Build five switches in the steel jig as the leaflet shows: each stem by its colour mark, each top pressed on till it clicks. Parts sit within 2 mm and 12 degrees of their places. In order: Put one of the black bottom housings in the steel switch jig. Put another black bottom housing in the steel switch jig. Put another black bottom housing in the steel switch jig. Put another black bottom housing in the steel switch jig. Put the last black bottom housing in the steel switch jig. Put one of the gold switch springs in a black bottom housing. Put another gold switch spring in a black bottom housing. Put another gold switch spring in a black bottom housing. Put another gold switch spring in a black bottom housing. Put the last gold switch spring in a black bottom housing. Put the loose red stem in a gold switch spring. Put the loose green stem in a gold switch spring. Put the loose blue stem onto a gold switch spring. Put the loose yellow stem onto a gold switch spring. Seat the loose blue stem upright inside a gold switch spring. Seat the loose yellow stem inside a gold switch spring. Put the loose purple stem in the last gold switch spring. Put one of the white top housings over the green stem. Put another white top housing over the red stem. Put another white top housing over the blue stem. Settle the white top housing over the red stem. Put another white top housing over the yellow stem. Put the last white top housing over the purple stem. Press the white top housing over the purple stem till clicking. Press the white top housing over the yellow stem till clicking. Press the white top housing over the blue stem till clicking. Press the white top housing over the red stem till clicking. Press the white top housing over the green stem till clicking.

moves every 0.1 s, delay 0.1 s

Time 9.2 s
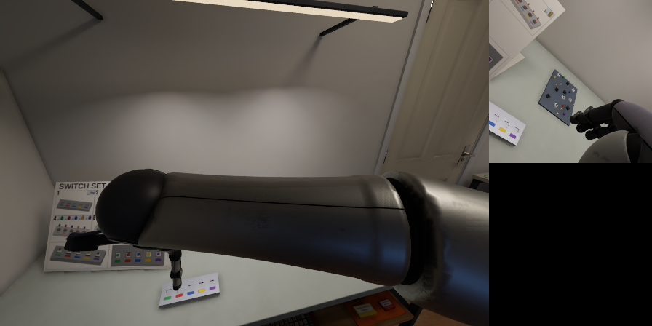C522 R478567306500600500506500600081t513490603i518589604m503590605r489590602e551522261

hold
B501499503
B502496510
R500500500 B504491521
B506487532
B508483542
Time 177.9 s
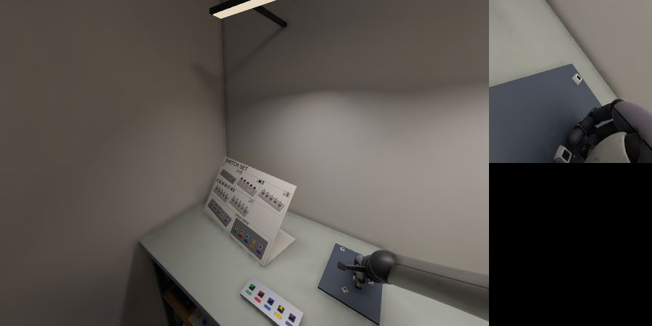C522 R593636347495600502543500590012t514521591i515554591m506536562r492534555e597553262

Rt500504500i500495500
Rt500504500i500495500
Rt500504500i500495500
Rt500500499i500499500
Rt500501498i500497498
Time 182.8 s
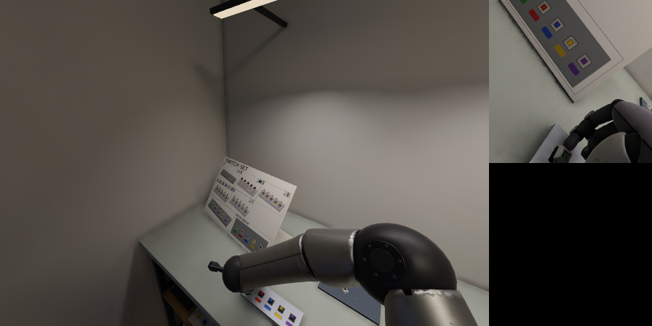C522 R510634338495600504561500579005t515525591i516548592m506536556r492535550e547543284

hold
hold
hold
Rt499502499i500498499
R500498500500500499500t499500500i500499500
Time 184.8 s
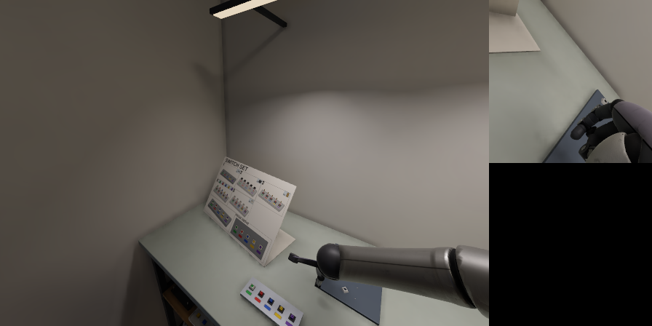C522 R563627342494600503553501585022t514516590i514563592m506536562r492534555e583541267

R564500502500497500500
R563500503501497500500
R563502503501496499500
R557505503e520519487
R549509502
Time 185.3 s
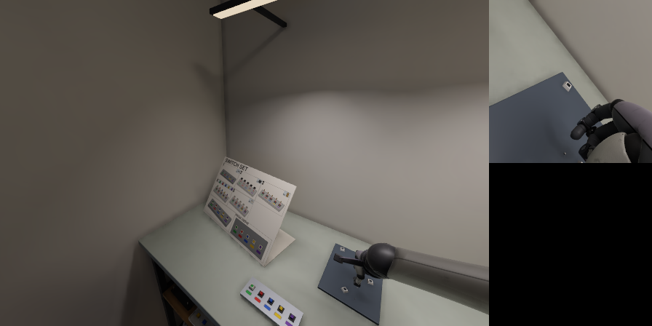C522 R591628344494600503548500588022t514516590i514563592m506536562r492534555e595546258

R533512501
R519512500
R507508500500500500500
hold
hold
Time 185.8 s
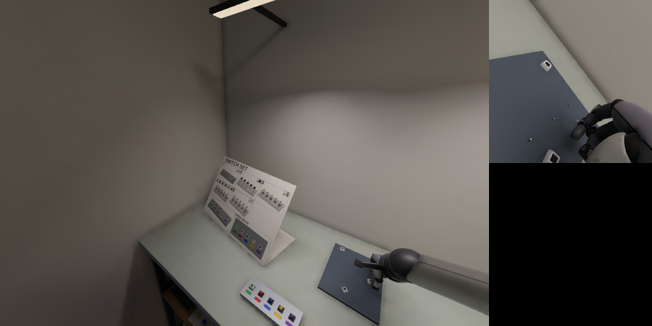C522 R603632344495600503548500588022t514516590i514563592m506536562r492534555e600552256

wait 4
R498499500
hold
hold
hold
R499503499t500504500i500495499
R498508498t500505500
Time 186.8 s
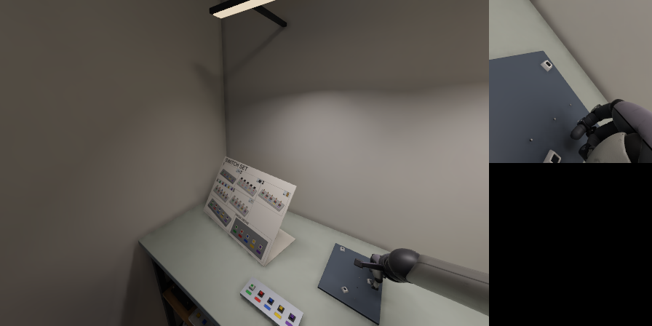C522 R603632345494600503548500588022t514516590i514563592m506536562r492534555e600552257

R498510498i501495500
R499510499i501495500
R499507500t501502500i501495500
R499504500i500495500
R499501500t500503500i500495500
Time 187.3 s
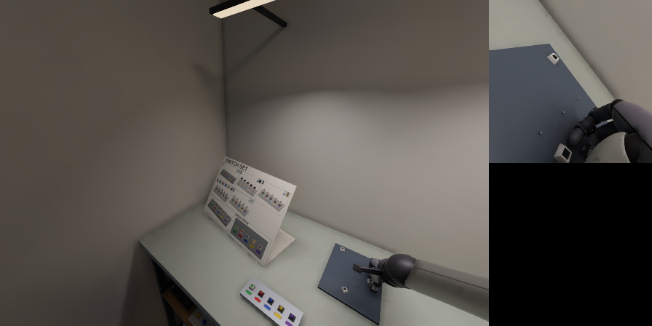C522 R602636344494600503548500588012t514521590i515555591m506536562r492534555e600553258

Rt500503500i500495500
Rt500504500i501495500
Rt500504500i500495500
Rt500504500i500495500
Rt500500499i500499499
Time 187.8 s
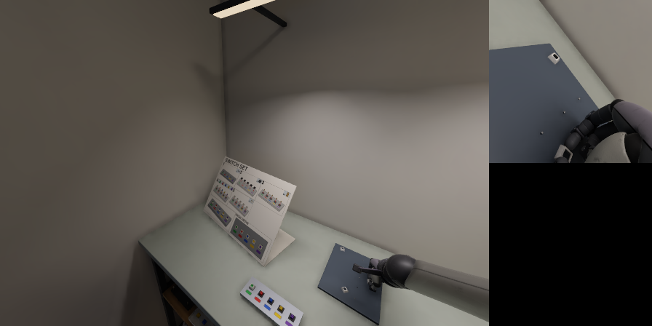C522 R602637344494600503548500588005t514525591i515548592m506536562r492534555e600554258

Rt501502498i501497498m500500499r500500499
Rm500500497r500500497
Rt500504499
Ri501496499m500500497
Ri500496498m500500497r500500498
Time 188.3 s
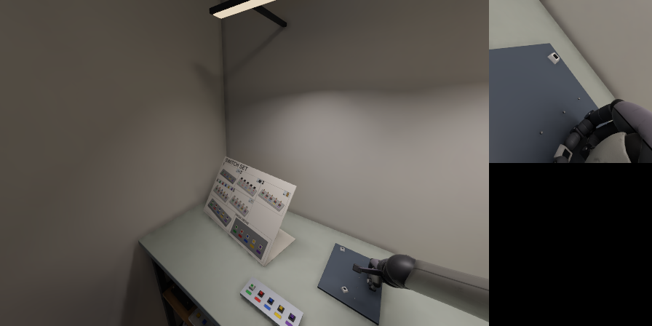C522 R602637344494600503548500588005t515525591i516548592m506536559r492534553e600554258

R499499500r500500498
R499498500
R499495500
R499490499m500501499r500501499
R494484499
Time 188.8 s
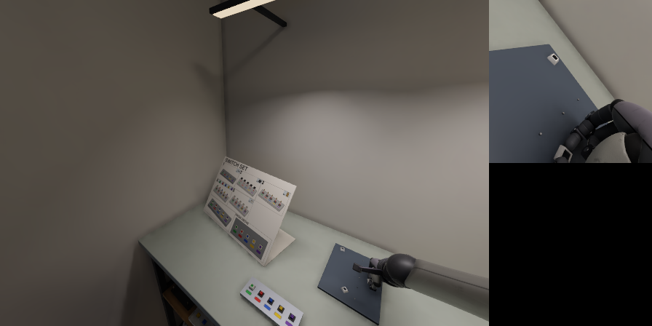C522 R602636344494600503548500588005t514525591i515548592m506536557r492534551e599553258

R487479498
R473478497
R458481495500501500500e491483499
R446487493500503500500e486483505
R439492493500504500500e482483511
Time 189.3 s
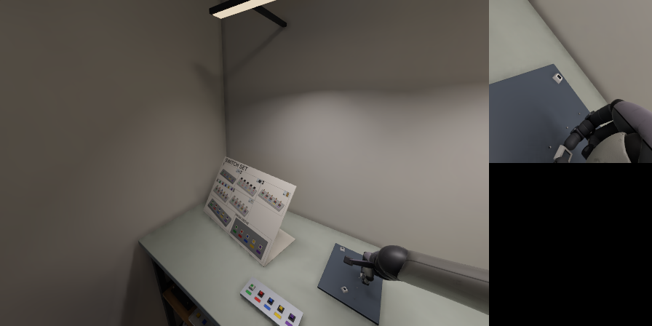C522 R592628343494600503548500588005t514525591i515548592m506537556r492535550e598548256

R437497492499504500500e478484516
R435499492499504500500e475486519
R435500492500504500500
R435499492500504500500
R435499492500504500500
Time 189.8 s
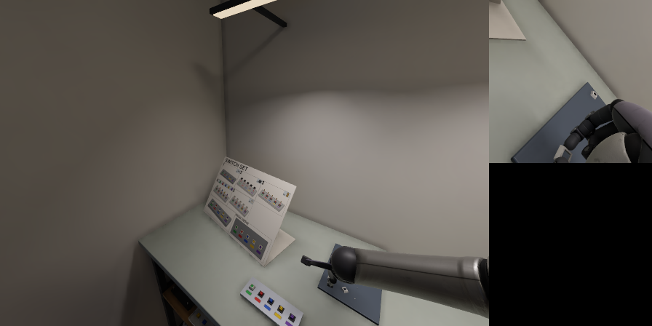C522 R565627340495600503554500584005t514525591i515548592m506537556r492535550e588542263

R435499492500504500500
R435500492500504500500e461494523
R435500492500505500500e460497522
R436500492500504501500e459499521
R437501492500504501500e456500520
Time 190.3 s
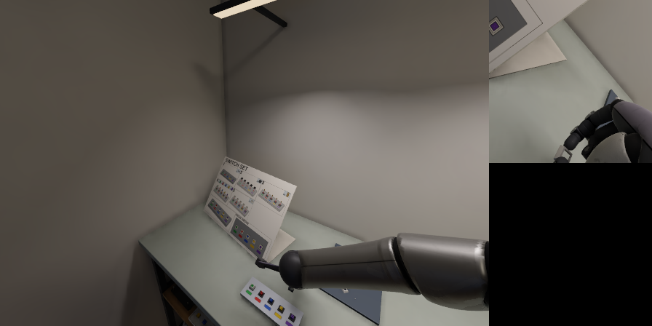C522 R538627336495600504559500580005t514525591i515548592m506537556r492535550e571537273

R444504493500503500500e459503517
R454507494500502500500e465506515
R468510496
R482510497
R493509499
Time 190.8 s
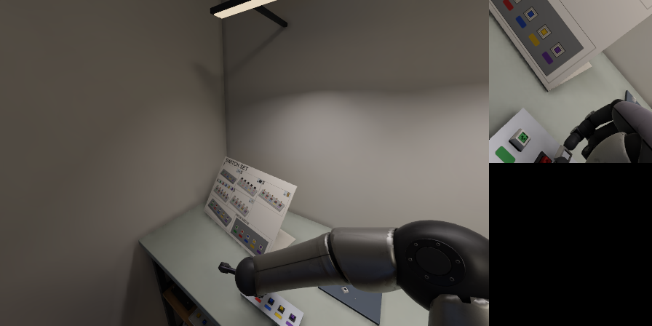C522 R517630333495600504562500578005t514525591i515548592m506537556r492535550e555539280

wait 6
R500500499
hold
hold
R500502499
R500504499
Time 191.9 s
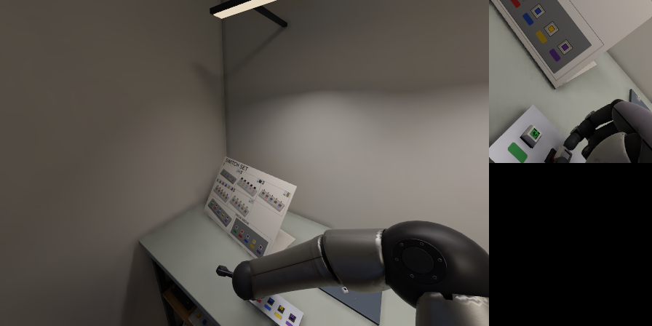C522 R516632333495600504562500578005t514525591i515548592m506537556r492535550e553540281

R500505500
R500505500500499500500
R500504500
R499503499
R499502499
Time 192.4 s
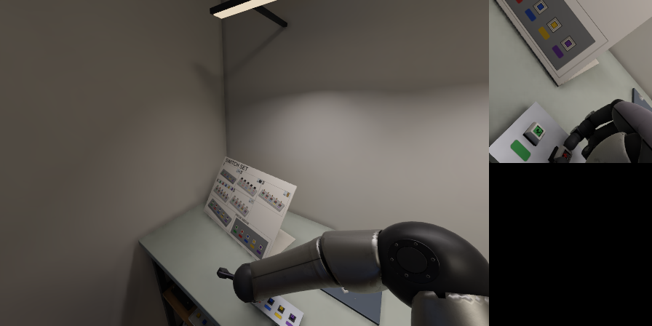C522 R517634333495600504562500579005t514525591i515548592m506537556r492535550e553541282

hold
hold
hold
hold
hold
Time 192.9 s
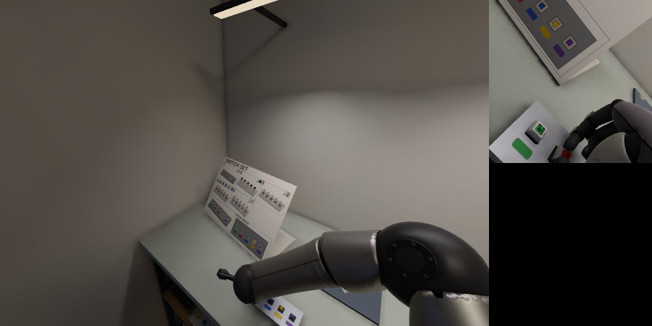C522 R517634333495600504561500579004t514526591i516547591m506537556r492535550e552541282

hold
hold
hold
hold
hold
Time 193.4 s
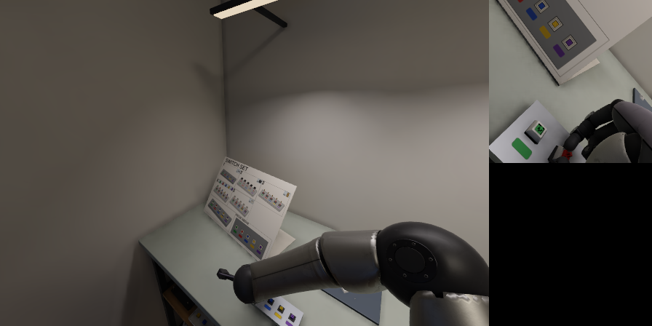C522 R517634333495600504562500579004t514526591i516547591m506537556r492535550e553541282

R499500500
R499499500
hold
R499498500
hold
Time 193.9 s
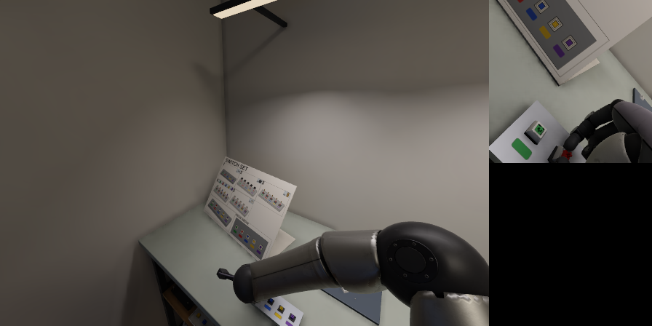C522 R517634333495600504562500579004t514526591i516547591m506537556r492535550e552541282

hold
hold
hold
hold
hold
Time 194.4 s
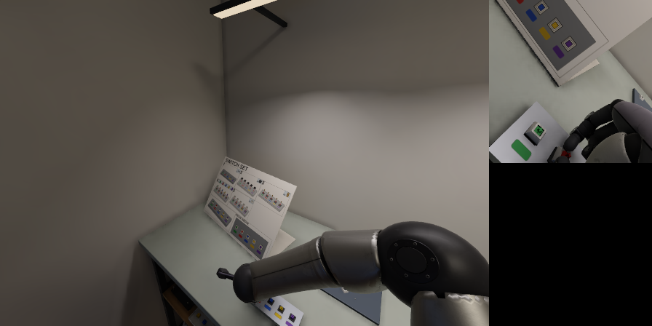C522 R517634333495600504562500579003t514526590i516546591m506537556r492535550e553541282

R499500500
hold
R498500501
hold
R498500500
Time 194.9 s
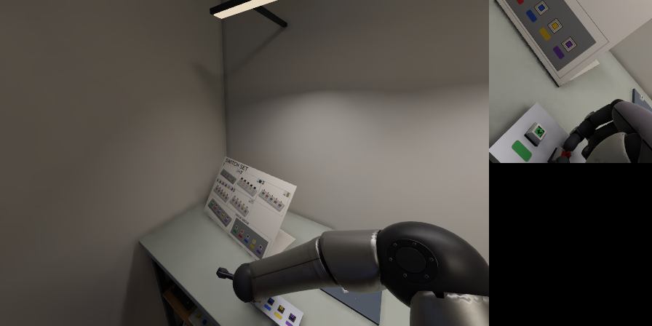C522 R516634334495600504562500579003t514526590i516546591m506537556r492535550e552541282

R498500500
hold
hold
hold
hold
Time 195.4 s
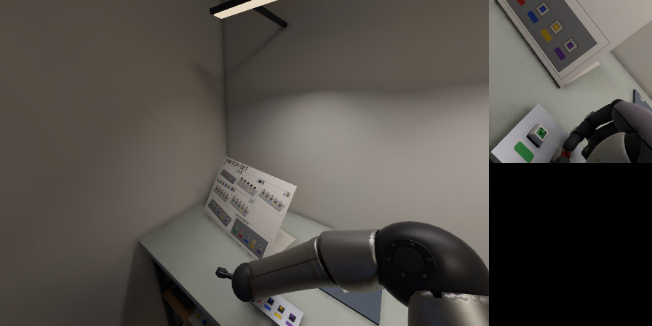C522 R516634334495600504561500579003t514526590i516546591m506537556r492535550e552541282

hold
hold
hold
Rt500502500i500498500r500501499
hold
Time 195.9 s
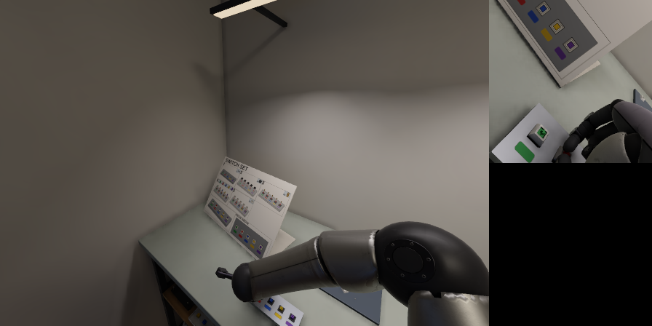C522 R516634334495600504562500579001t514528590i516545590m506537556r492535550e552541282

Ri500498500
Rt501503499i501497500
hold
Ri500498499
R499500500500500499500t500501500i500500499
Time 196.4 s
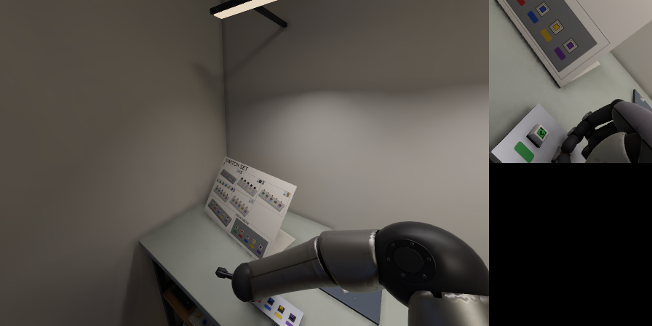C522 R516634334495600504562500579000t514528590i517544591m506537556r492536549e552541282

R499500500499500499500t500499500i500502500
Rt500498500i500503500
R499499500499500499500t500496500i499504500
R500496499500500500500t499492501i498511500m500500502r500499502
R500492499501500501500t499487501i498517500m500499504r500499504
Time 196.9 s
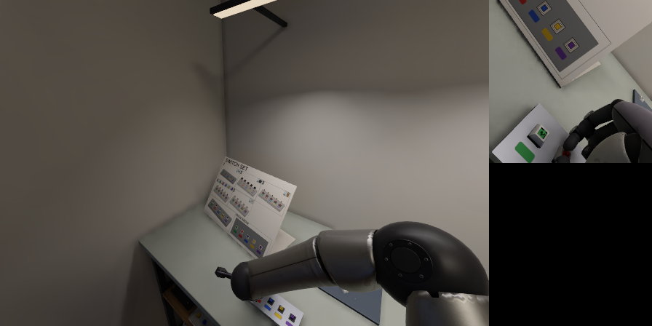C522 R516634334496600503562500579003t514526590i516546591m506537556r492536549e552541282

R505487499t499491501i498514501m500500504r500499504
R511485500501499501500t500495499m500500504r500499504
R524486501500494500500e527493488
R535489502500489500500e538494484
R545492502500483500500r500500501e548496480
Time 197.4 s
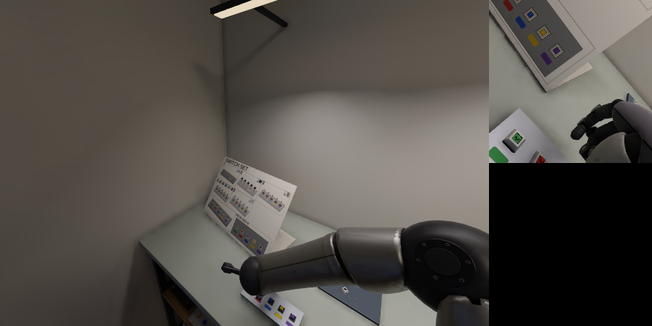C522 R521629334495600503558500581022t514515590i514563592m506537561r492534555e556538279

R550495502500480500500e552499476
R553497502500478500500
R554499502500478500500m500500501
R554500502500478500500
R554500502501478500500
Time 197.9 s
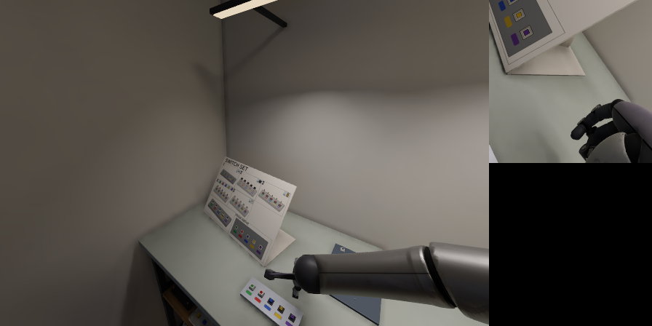C522 R543627336494600501531501595022t514515590i514563592m506537562r492534555e578538269

R553500502501478499500
R553500502500478499500e529510473
R552501502500478499500e528515476
R551503503500479500500e532526477
R545507503501484500500e531532481
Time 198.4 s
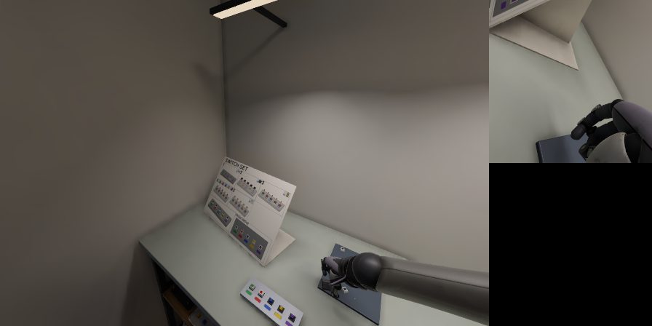C522 R567628337493600499499501600022t514515590i514563592m506537563r492534555e594543257

R536510502501489499500e526532486
R523511501e515522493
R512510500500497499500e507513499
R504507500
hold
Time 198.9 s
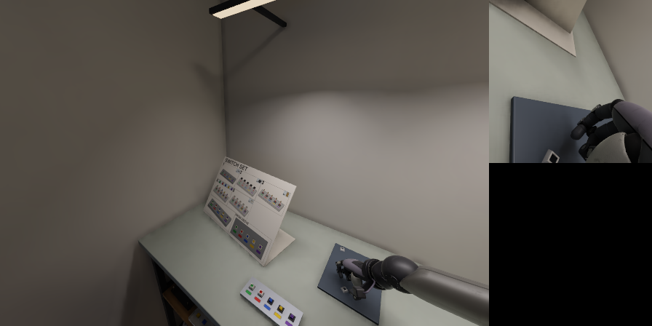C522 R579632338494600499486500599022t514515590i514563592m506537563r492534555e603554251

hold
hold
R498503499t500503500i501496500
R498507499t500504500i501495500
R498510499i500495500
R498510500t500504500i500495500
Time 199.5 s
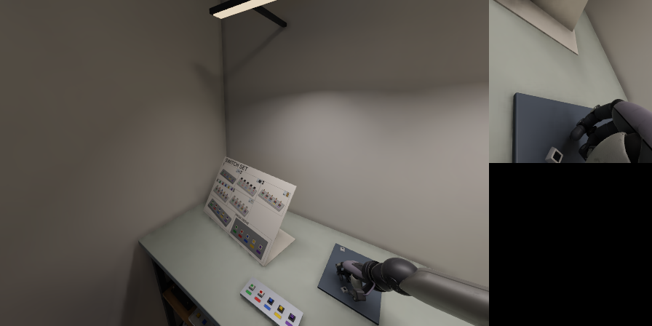C522 R579634338494600499486500599019t514517590i514560592m506537563r492534555e603554252

R499507500i500495500
R499504500i500495500
Rt501503500i501495500
Rt501503500i501495500
Rt501504500i501495500
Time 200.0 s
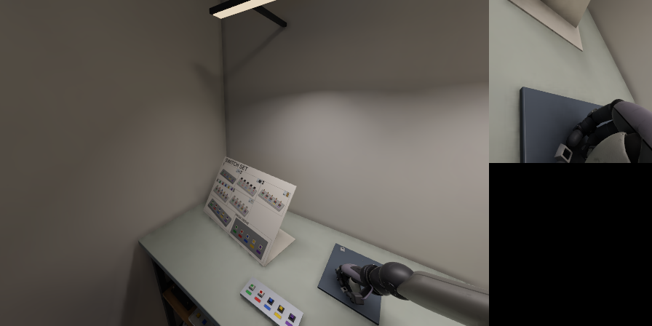C522 R579637338494600499486500599011t514522590i515553592m506537563r492534555e602555254

Rt500504500i500495500
Rt500504500i500495500
Rt499500500i500499500
R499500499t500501499i501497498m500500499r500500499
Rt500502498m500500497r500500497
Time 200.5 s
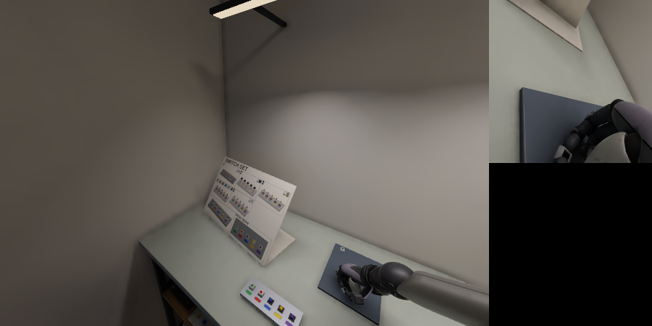C522 R579637338494600499486500599005t515525591i515548593m506537563r492534555e602555254

Rt501504498i501496498
R499498500m500500497
R499497500m500500497r500500498
R499494500r500500498
R498490499
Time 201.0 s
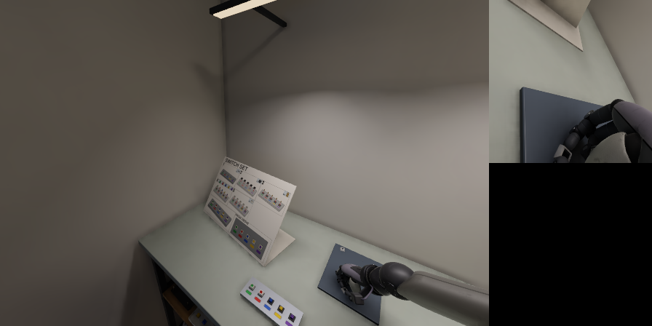C522 R579636338494600499486500599005t515525591i516548592m506537559r492534552e602554254

R495485499m500500498r500501498
R490481498500502500500
R479481497500507500500e485475502
R468483495500512500500e472463509
R458487493500517500500e466462514
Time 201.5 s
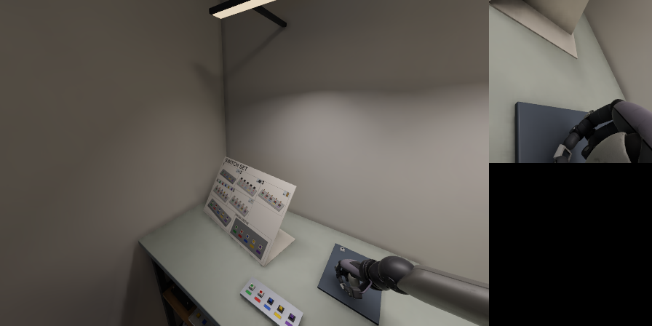C522 R576631338493600499489500599005t515525591i516548592m506537556r492535550e600550253

R452492492499520500500e469472516
R449495492500522500500
R448498492501523500500
R447498492501523500500
R446499492501523501500
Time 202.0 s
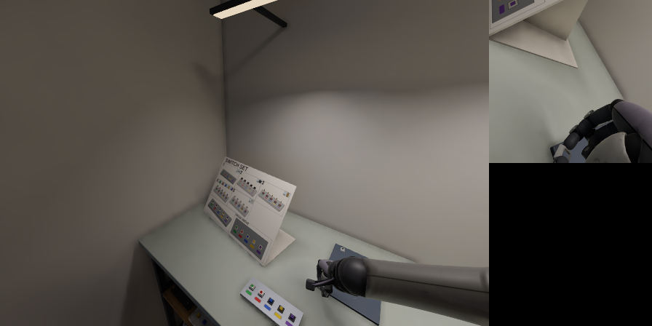C522 R556627334494600500517500599005t515525591i516548592m506537556r492535549e588539260

R445500491500523501500
R446501491500523501500
R449502492500523500500
R454503493500522500500
R463506493500517500500
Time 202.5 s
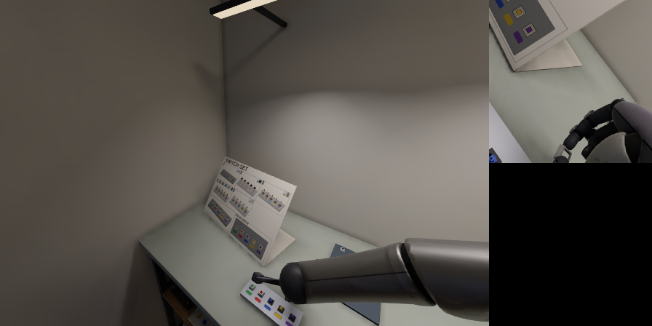C522 R534627331495600503550500587005t515525591i516548592m506537556r492535549e569535271

R474508495500511500500
R485509497
R493508499
R498506499500501500500
hold
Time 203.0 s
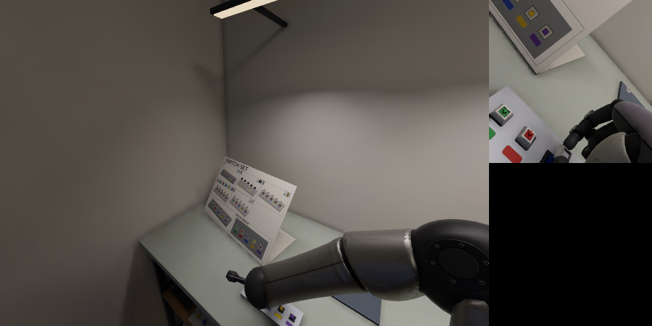C522 R523631329495600504563500577005t515525591i516548592m506537556r492535549e557536277

hold
hold
R498500499500499500500
R498500499500498500500e504502501
R498501499
R499503499
